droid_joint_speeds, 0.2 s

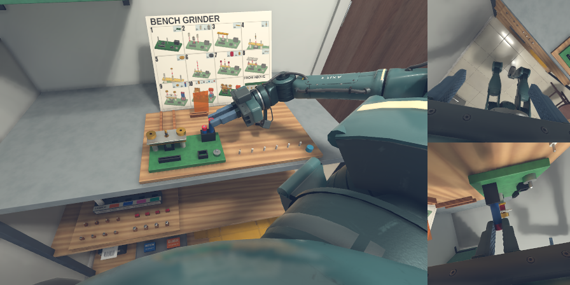R joints 100 94 -121 105 -16 48 -100, 411 -324 99, 41 84 -34, -90 44 0, 13. L joints 147 40 -114 101 134 -98 55, 376 179 340, 0 0 -100, 0 -100 0, 110. Torso joints 333. Base. Head -40 46. Camera 91 -52 442, 53 -45 -72, -65 -76 0

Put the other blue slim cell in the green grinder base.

[-0.11, -0.11, -0.12, -0.08, 0.21, -0.07, -0.31, 1.00, 0.00, 0.01, 0.00, 0.00, 0.00, 0.00, 0.00, 0.00, 0.000, 0.000, 0.000, 0.00, 0.00, 0.00]
